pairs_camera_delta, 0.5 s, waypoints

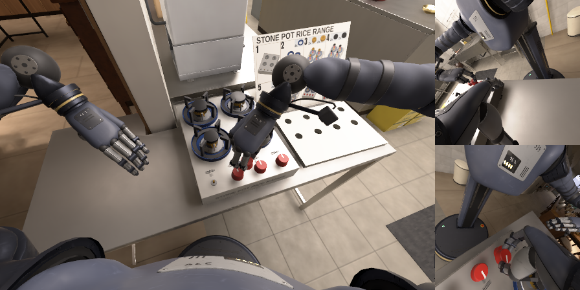R 79 41 448, 0 58 82, -74 55 -39, 24, tips 15 26 124, 24 64 125, 6 66 125, -10 42 56, -22 42 51. L -254 31 427, -1 58 81, -85 -44 30, 96, tips 15 31 112, 21 -124 112, 4 -125 113, -12 -125 109, -29 -121 89. Base. Camera 526, 0 -58 -82

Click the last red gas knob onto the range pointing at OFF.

R: position x=-84 y=+34 z=-7 rotation rx=+0.0 ry=-19.5 rz=-26.8 grip=-14 thumb thumb_x=+3 thumb_y=+24 thumb_z=-8 index index_x=-2 index_y=-13 index_z=-4 middle middle_x=-1 middle_y=-13 middle_z=-5 ring ring_x=+0 ring_y=+0 ring_z=+0 little little_x=+0 little_y=+0 little_z=+0 | L: position x=-1 y=+0 z=-1 rotation rx=+0.0 ry=+0.1 rz=+0.0 thumb thumb_x=+0 thumb_y=+0 thumb_z=+0 index index_x=+0 index_y=+0 index_z=+0 middle middle_x=+0 middle_y=+0 middle_z=+0 ring ring_x=+0 ring_y=+0 ring_z=+0 little little_x=+0 little_y=+0 little_z=+1 | base forward=+0 left=+0 turn_left=+0.0
